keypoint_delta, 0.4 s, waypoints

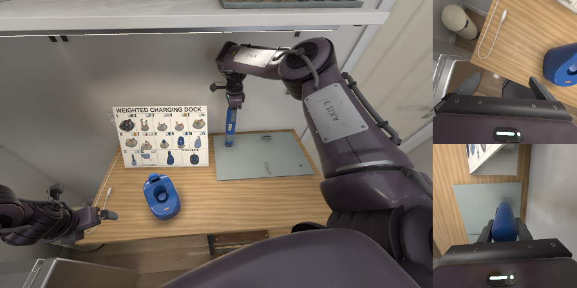R 74 467 595, 0 100 0, -12 0 99, 46. L -388 544 141, -10 97 22, 92 0 40, 110. Base. Camera 679, 0 75 66, 100 0 0

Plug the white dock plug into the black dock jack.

R499494498501500509503500491 L500500500 B501500500
